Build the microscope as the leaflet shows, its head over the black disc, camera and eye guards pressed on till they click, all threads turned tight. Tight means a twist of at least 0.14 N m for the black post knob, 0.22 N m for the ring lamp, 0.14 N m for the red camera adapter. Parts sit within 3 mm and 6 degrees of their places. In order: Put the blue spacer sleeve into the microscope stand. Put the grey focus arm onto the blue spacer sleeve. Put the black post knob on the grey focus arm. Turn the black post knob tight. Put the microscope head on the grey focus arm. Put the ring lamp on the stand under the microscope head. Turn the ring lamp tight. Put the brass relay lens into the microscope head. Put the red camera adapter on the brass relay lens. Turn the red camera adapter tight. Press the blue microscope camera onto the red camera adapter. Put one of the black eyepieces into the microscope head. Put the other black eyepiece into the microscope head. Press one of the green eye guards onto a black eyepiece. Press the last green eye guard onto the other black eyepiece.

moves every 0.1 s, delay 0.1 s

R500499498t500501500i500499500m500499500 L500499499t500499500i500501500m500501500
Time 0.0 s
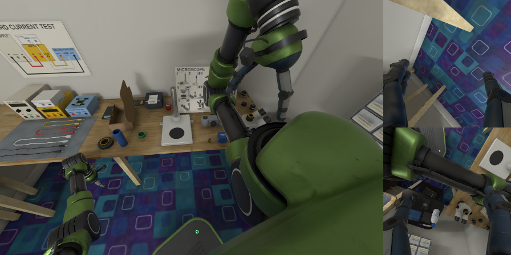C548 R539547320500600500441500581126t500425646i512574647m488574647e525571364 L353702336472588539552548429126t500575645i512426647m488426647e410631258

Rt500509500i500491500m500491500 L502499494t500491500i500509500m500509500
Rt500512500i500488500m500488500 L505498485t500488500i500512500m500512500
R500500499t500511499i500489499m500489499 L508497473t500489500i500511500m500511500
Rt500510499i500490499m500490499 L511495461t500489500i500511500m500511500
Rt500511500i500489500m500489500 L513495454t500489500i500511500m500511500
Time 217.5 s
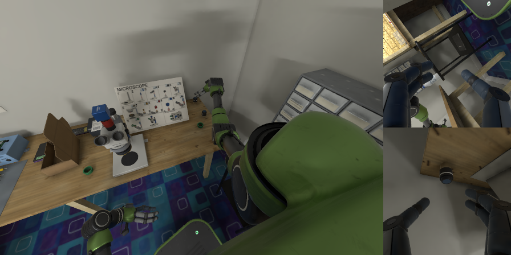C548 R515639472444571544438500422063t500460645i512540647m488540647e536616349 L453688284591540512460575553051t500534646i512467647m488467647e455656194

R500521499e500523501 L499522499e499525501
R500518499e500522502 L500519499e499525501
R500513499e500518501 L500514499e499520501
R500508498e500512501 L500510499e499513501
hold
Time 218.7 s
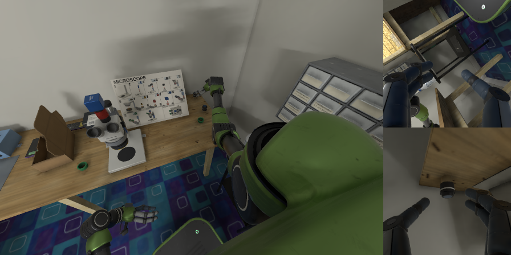C548 R515638472444571544438500422062t500460645i512539647m488539647e536615349 L453686284591540512460575553051t500534646i512467647m488467647e455656194

R484518510t500503500i500497500m500497500
R483520512t500509499i500493499m500493499
R484518511t500498501i500500501m500500501
R488514508
R493507503
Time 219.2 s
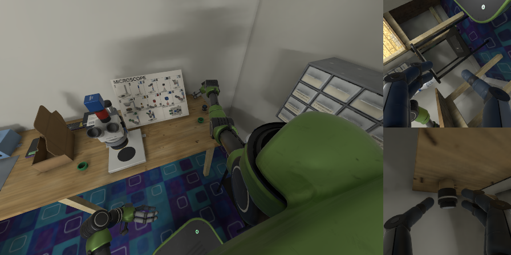C548 R508647477444571543439499421052t500465645i512535647m488535647e533609353 L453686284591540512460575553051t500534646i512467647m488467647e455656194

Ri500501500m500501500
R499499499
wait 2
Rt500504500i500495500m500495500
Rt500505500
Rt500505500i500495500m500495500
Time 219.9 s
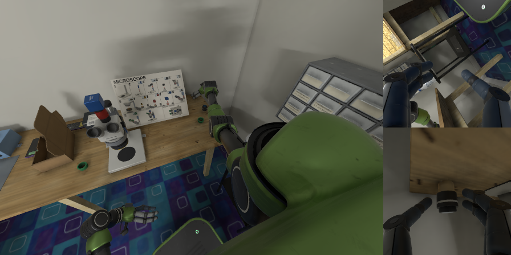C548 R508648478444571543439500421049t500466646i512532647m488532647e533608353 L453686284591540512460575553051t500534646i512467647m488467647e455656194

Rt500505500i500494500m500494500
Rt500505500i500494500m500494500
Rt500505500i500494500m500494500
Rt500505500i500494500m500494500
Rt500505500i500494500m500494500
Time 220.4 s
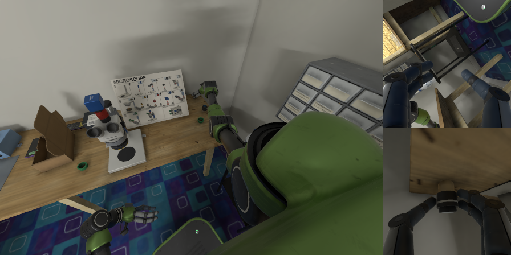C548 R508648478444571543439500421034t500473646i512525647m488524647e533608353 L453686284591540512460575553051t500534646i512467647m488467647e455656194

Rt500501500i500499500m500494500
Rt500505499i500496499m500497499
Rt500513496i500490497m500491497
Rt500517494i500487496m500489496
R500497499
R500488498i500486496m500488496
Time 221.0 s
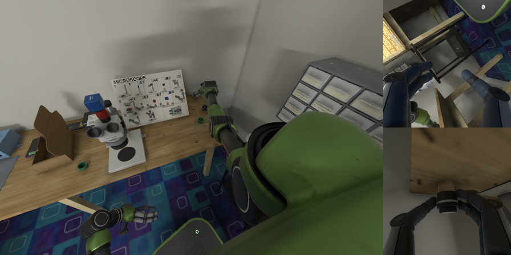C548 R508648478444571543439500421029t500476645i512523647m488522647e533608353 L453686284591540512460575553051t500534646i512467647m488467647e455656194

R500478496500500499500
R498471486497499496500
R495469472493498492500
R495469457492499489500t500517494i500484495m500486495
R497470446494500487500t500519493i500482494m500484495
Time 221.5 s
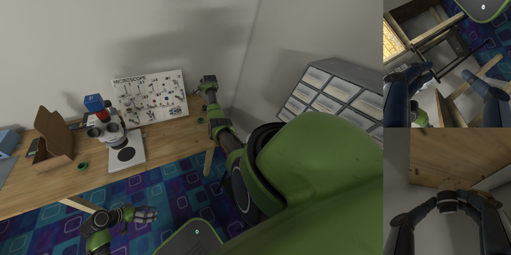C548 R507637470449577538440500420029t500476645i512523647m488522647e531613350 L453686284591540512460575553051t500534646i512467647m488467647e455656194

R500470440498502487500t500521492i500481493m500483494
R500469438502503488500
R498470437507504489500
R495471437510505490500
R491473436513505491500
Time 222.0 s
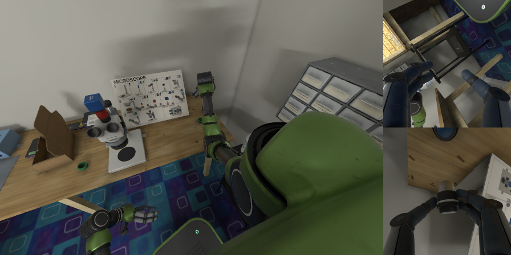C548 R507624443467583545436516424029t500476645i512523647m488521647e526630335 L453686284591540512460575553051t500534646i512467647m488467647e455656194

R487474437515504492500
R482476437517503492500
R479477438517502491500
R475479438517501491500
R473481439517500491500
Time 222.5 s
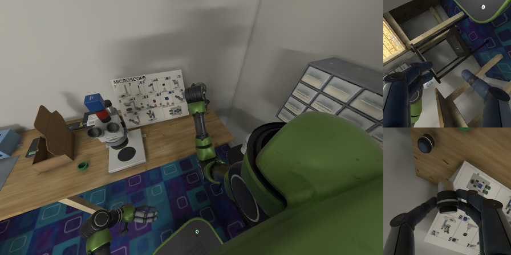C548 R499613416480572566437542435029t500476645i512523647m488521647e520645314 L453686284591540512460575553051t500534646i512467647m488467647e455656195

R470483440517499490500
R468484441517498489500
R466485442516497488500
R466486442516496488500
R465486443516496488500
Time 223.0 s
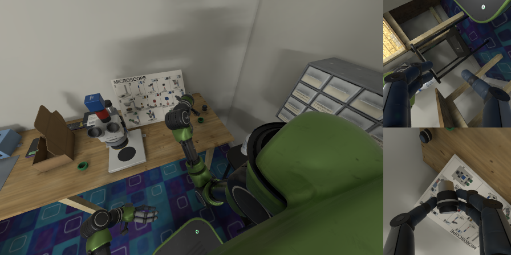C548 R486606391488555583448567448029t500476645i512523647m488521647e519652293 L453686284591540512460575553051t500534646i512467647m488467647e455656195

R464486443516495488500
R463485444516494489500
R464485445516493490500
R464484445516493493500
R465483445516492495500
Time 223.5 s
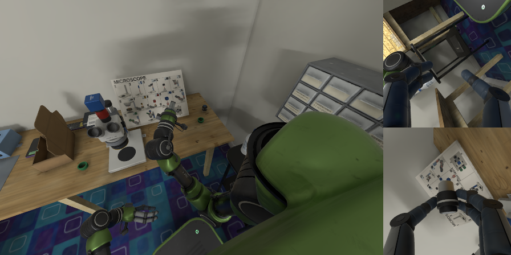C548 R470599366488535593463585463029t500477645i512523647m488521647e523655279 L453686284591540512460575553051t500534646i512467647m488467647e455656195

R465480446515491499500
R466478446514490503500
R467475448512490510500
R468473449510489517500
R469471453505487525500
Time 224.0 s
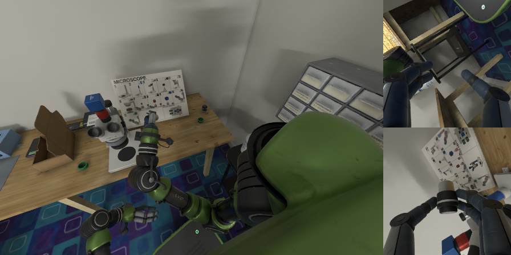C548 R455588343474514595460588476029t500477645i512523647m488521647e523656274 L453686284591540512460575553051t500534646i512467647m488467647e455656195

R469470458500486532500
R471472464495487536500
R472476468491488538500
R473482471487489537500
R473487473484490535500
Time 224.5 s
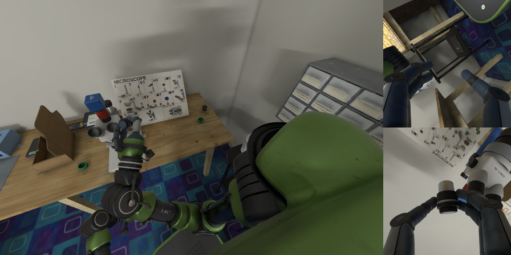C548 R441577327452501588426554459029t500477645i512523647m488521647e509653271 L453687284591540512460575553051t500534646i512467647m488467647e455656195

R475495478484492530500
R477503485486494523500
R484510496491497514500
R490512505
R497508507
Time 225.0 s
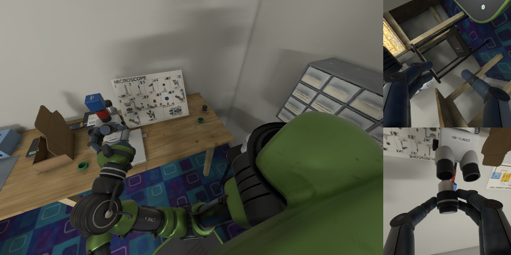C548 R431578322445499584418519446029t500477645i512523647m488521647e501649269 L453687284591540513460575553051t500534646i512467647m488467647e455656195

Rt500520493i500480493
R501500501
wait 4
R502500500
hold
R502500501
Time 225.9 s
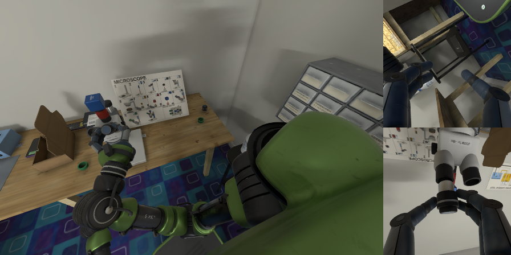C548 R431580323445499584418519446029t500476645i512523647m488521647e502650270 L453687284591540513460575553051t500534646i512467647m488467647e455656195

hold
hold
hold
R501498502497499500500
R500497504494498499500
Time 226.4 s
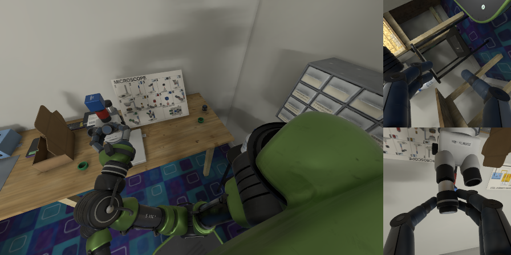C548 R431580323445500583418519446029t500476645i512523647m488521647e501650270 L453686284591540513460575553051t500534646i512467647m488467647e455656195

R500498504494498499500
R500500503
R500502503
R500503503
R499504503
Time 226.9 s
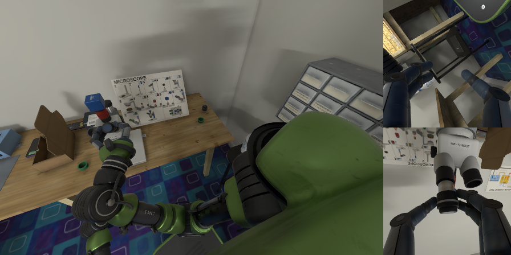C548 R430580325443505582419517443029t500476645i512523647m488521647e499649271 L453686284591540513460575553051t500534646i512467647m488467647e455656195

R499503503
R500502502
hold
hold
hold
R500503503
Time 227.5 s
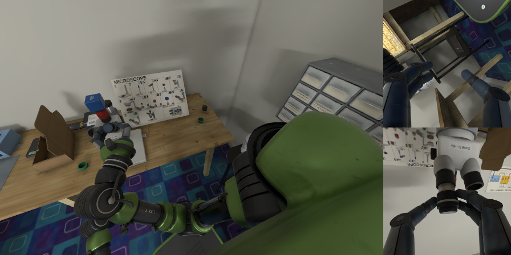C548 R430581326443505582419517443029t500476645i512523647m488521647e500649271 L453687284591540513460575553051t500534646i512467647m488467647e455656195

R499506506
R498507507
R498506506
R499504503
Rt500513497i500484495m500487496
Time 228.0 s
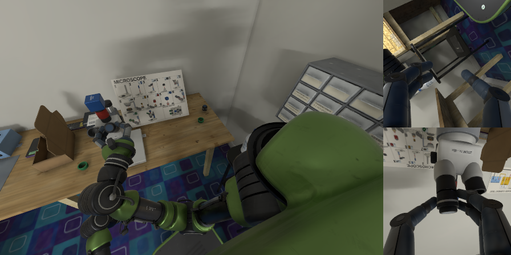C548 R429584329443505582419517443029t500476645i512523647m488521647e502650272 L453687284591540513460575553051t500534646i512467647m488467647e455656195

Ri500485495
Rt500516495i500483494m500486495
Rt500516495i500485495m500487495
Rt500513496i500488496m500490496
R501500501t500504499i500496499m500497499
Rt500499500i500501500m500501500
